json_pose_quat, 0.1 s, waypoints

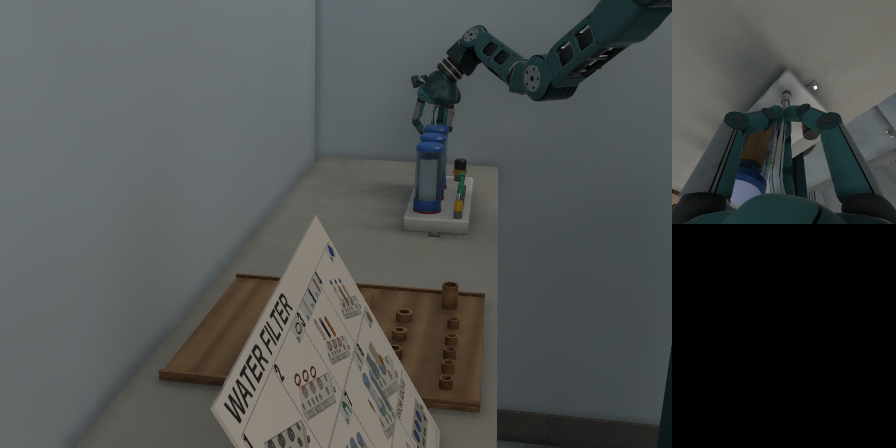R 651 -107 119, 9 5 -99, -63 -77 -10, 2, tips 0 -9 152, 8 4 152, -8 5 152. Base. Camera -617 1395 554, 69 -65 -31, -68 -73 1
{"arm": {"position": [0.651, -0.107, 0.119], "rotation": [0.040, -0.939, 0.339, -0.034], "gripper": 0.002, "thumb": [0.000, -0.009, 0.152], "index": [0.008, 0.004, 0.152], "middle": [-0.008, 0.005, 0.152]}, "base": [0.000, 0.000, 0.000]}

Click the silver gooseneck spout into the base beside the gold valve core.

{"arm": {"position": [0.651, -0.108, 0.127], "rotation": [0.041, -0.938, 0.343, -0.034], "gripper": 0.039, "thumb": [0.000, 0.023, 0.128], "index": [-0.027, -0.016, 0.117], "middle": [0.028, -0.017, 0.116]}, "base": [0.000, 0.000, 0.001]}
